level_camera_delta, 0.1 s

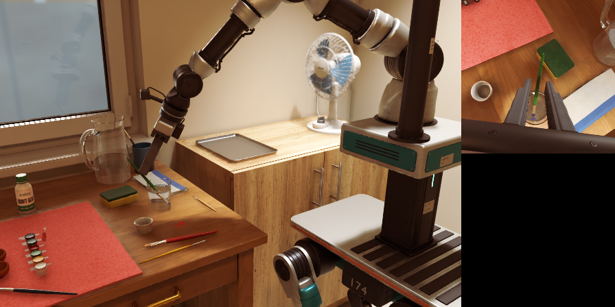R -239 411 1101, -47 88 6, 3 -5 100, 24. Camera 1290, 0 32 95, 100 1 0

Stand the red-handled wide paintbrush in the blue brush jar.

R517493476502497494500
